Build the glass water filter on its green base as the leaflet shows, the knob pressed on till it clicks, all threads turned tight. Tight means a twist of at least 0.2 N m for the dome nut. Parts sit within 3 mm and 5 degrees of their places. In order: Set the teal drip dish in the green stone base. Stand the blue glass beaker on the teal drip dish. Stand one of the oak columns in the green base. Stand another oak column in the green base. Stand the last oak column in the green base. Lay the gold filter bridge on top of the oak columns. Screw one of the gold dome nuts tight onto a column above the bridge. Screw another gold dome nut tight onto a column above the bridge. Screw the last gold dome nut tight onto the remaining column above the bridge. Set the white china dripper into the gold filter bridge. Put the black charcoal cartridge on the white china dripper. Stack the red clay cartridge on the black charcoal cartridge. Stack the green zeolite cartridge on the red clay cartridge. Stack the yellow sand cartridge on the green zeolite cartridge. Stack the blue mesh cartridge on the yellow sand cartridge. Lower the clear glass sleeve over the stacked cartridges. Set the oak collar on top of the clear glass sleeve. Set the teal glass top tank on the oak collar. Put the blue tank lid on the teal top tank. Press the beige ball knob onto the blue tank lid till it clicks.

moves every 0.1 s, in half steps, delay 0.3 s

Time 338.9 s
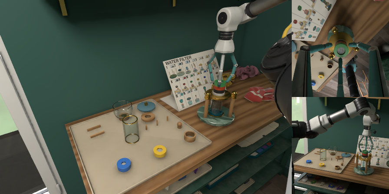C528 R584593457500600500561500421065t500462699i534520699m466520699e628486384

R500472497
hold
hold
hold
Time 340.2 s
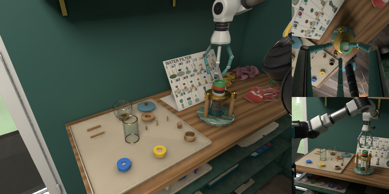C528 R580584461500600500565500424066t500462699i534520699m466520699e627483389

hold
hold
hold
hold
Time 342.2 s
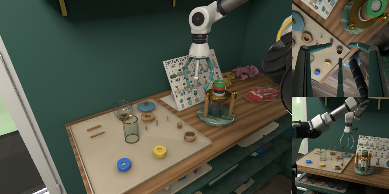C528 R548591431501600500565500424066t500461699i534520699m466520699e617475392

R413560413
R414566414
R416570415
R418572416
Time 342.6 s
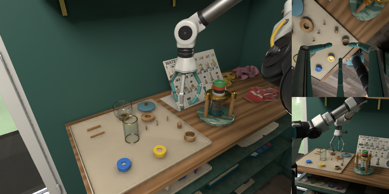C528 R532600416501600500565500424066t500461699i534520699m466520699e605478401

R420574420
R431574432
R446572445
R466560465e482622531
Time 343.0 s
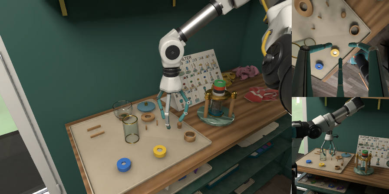C528 R517612401501600500566500424066t500461699i534520699m466520699e588489413

R484546481e497588518
R493526492
R498512496
hold
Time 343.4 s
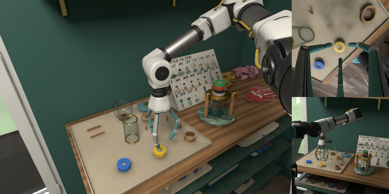C528 R506625391501600500565499424066t500461699i534520699m466520699e579512422

hold
hold
R498520493
R498540493t500502500i498499500m502499500
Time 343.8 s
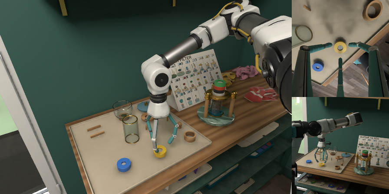C528 R506629391500600500565500424066t500461699i534520699m466520699e579518423

R498550493t500504500i496498500m504498500
R498542496
R498526496t500504500i496497500m504497500
Rt500504500i496497500m504497500
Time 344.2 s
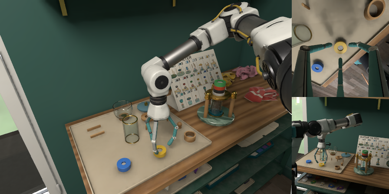C528 R505632390500600500565500424066t500461699i533520699m466520699e578520424

Rt500504500i496497500m504497500
Rt500504500i496498500m504498500
Rt500499500i499500500m501500500
Rt500504500i494497499m506497499
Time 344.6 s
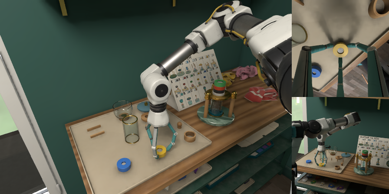C528 R505638390500600500565500424054t500466699i529516699m471517699e573518424

Rt500508498i489494497m511494497
Rt500511497i485492496m515492496
hold
Rt500509498
R501498498
hold
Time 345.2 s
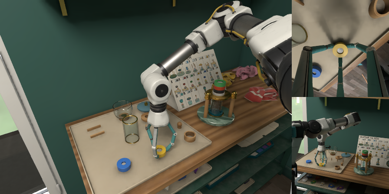C528 R505638390500600500565500424049t500469699i526515699m473516699e573519424

hold
hold
R511490506e536522499
R519484511e547516497
R526478515e539486494
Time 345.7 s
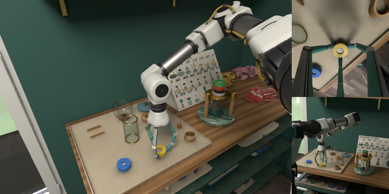C528 R505638391500600500565500424049t500469698i526515699m473516699e573519424

R532472521e518430489
R550458537e510368473
R568442556
R586430569
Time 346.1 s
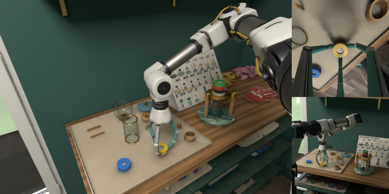C528 R508636393500600500565500424049t500469698i526515699m473516699e579520424

R592426573
R594426575
R594428575
R594428572
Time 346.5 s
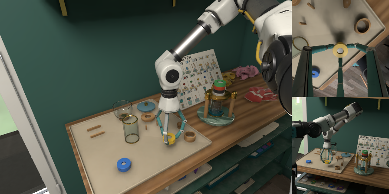C528 R518628401500600500566500425049t500469698i526515699m473516699e582495417

R594428572
R592426571
R592426571
R592426571
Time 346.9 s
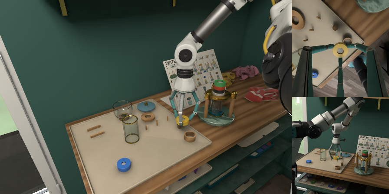C528 R534615415500600500565500424049t500469698i526515699m473516699e597478405

R591428572
R591428572
R591426572
R591426572
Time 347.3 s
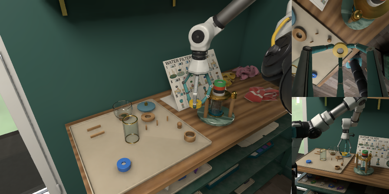C528 R550602428500600500565500424049t500469698i526515699m473516699e612473393

R589426571
R586432569
R580442564
R566476552
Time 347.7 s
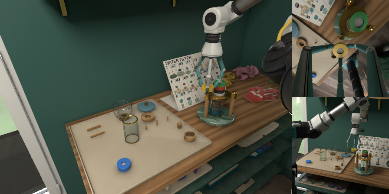C528 R567590441500600500565500424049t500469698i526515699m473516699e622472385

R549508539
R528532523
R512534511
R502524501
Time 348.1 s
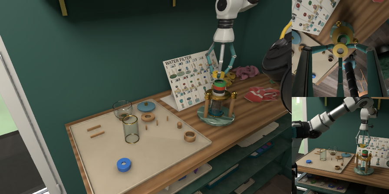C528 R581580453499600500565500424049t500469698i526515699m473516699e627474381

hold
hold
R500498497
hold
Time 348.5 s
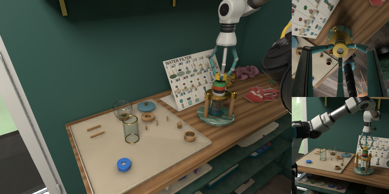C528 R585586456500600500565500424049t500469698i526515699m473516699e627477384

hold
hold
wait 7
R497496498
hold
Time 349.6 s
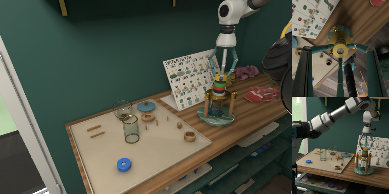C528 R585586456500600500565500424049t500469698i526515699m473516699e627477384

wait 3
R500500497
R500502497
R497506498
R497508498
R498508499
R500508497
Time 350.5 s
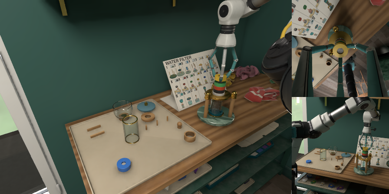C528 R585587456500600500565500424049t500469698i526515699m473516699e627477384

R500508497502500501500
R500508497
hold
hold
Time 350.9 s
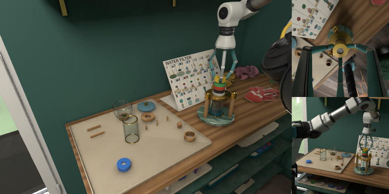C528 R585589456500600500565500424049t500469698i526515699m473516699e627477385

Rt500508499i486493496m514493496
Rt500504500i493497499m507497499
Rt500500499i500500501m500500501
Rt500499499i501501500m499501500
Rt500498500i501501500m499501500
Rt500498500i502501499m498501499
Rt500497501i503501500m497501500
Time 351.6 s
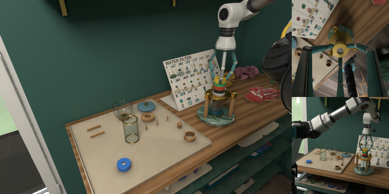C528 R585590456500600500565501424051t500468698i527516700m472516700e627478385

Rt500496500i505503500m495502500
Rt500496500m496502500
Rt500497500i503502500
Rm499501500
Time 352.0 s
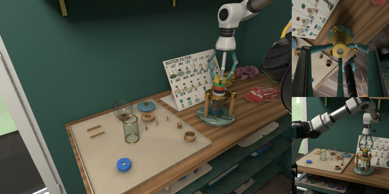C528 R585590456500600500565501424057t500465699i530517699m470517699e627478385

Rt500499501
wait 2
R498474496i501500500
R495450494
R479432482
R457436468
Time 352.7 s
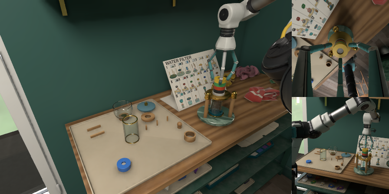C528 R585590456500600500565501424065t500461700i533519699m466519699e627478385

R431458449
R409482435
R398502427e481500519
R394510424e487516530
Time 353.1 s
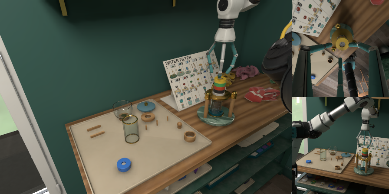C528 R580580453500600501565501424065t500461700i534519699m466519699e626473381

R394518424e481516536
R397524424
R397532424
R397536424
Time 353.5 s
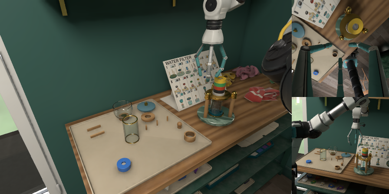C528 R563580440500600501565501424065t500461700i534519699m466519699e623471382

R399540425
R400540426
R399540428
R400542426
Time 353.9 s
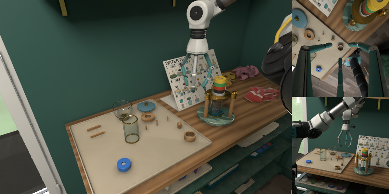C528 R544586428500600501565500424065t500461700i534519699m466519699e615470388

R400542426
R400542426
R400540426
R400540426
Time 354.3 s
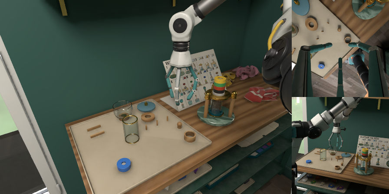C528 R527593415500600501565500424065t500461700i534519699m466519699e601470397

R400540426
R400540426
R402540425e370520511
R403540426e365514497
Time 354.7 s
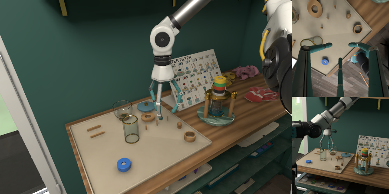C528 R509601403500600501565500424065t500461700i534519699m466519699e582473405

R403540426
R402542425e373530490
R404546429e383548493
R410552431e397564501
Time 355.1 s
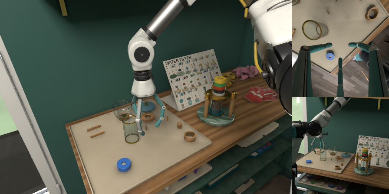C528 R491609390501600501565500424065t500461700i534519699m466519699e558476407

R430562446e413566500
R453568463
R475560479
R491546488
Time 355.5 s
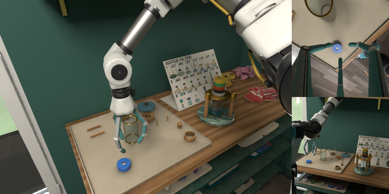C528 R474618378501600501565500424065t500461700i534519699m466519699e535482404

R499526494
hold
hold
hold
